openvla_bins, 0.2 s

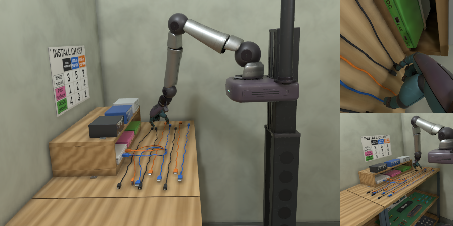R -54 60 1788, 28 71 65, -96 17 22, 48, tips 15 4 124, 15 90 125, 6 43 74, -10 40 66, -21 39 60. Base. Camera 496, -5 -97 -22

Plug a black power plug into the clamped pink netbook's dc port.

128 136 129 128 127 128 129 128 128 128 128 128 128 128 128 128 128 128 128 128 128 128 128 128 128
